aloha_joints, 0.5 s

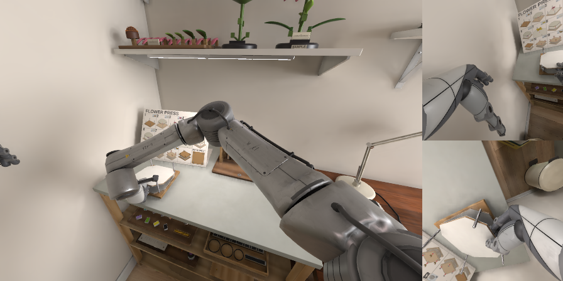R joints 96 24 -98 83 -120 67 111, 697 7 57, 93 -25 -28, -23 20 -95, 2, tips 17 40 134, 26 57 135, 7 58 134, -11 47 60. L joints 96 85 -73 104 -93 72 -137, 602 300 305, 0 0 -100, -100 0 0, 104, tips 9 10 133, 25 -112 135, 6 -113 135, -11 -113 131. Torso joints 685. Base. Head -27 30. Camera 137 -38 558, 77 -39 -51, -45 -89 0
[1.670, 1.486, -1.280, 1.813, -1.630, 1.255, -2.389, 1.00, 0.009, 0.010, 0.133, 0.025, -0.112, 0.135, 0.006, -0.113, 0.135, -0.011, -0.113, 0.131, 1.673, 0.417, -1.703, 1.456, -2.093, 1.176, 1.929, 0.01, 0.017, 0.040, 0.134, 0.026, 0.057, 0.135, 0.007, 0.058, 0.134, -0.011, 0.047, 0.060, 0.685, 0.000, 0.000, 0.000, -0.467, 0.528]

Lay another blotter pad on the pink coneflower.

[1.670, 1.486, -1.280, 1.813, -1.630, 1.255, -2.389, 1.00, 0.009, 0.010, 0.133, 0.025, -0.112, 0.135, 0.006, -0.113, 0.135, -0.011, -0.113, 0.131, 1.670, 0.404, -1.713, 1.450, -2.108, 1.186, 1.939, 0.00, 0.013, 0.050, 0.131, 0.025, 0.054, 0.134, 0.006, 0.054, 0.133, -0.011, 0.047, 0.060, 0.685, 0.000, 0.000, 0.000, -0.467, 0.528]
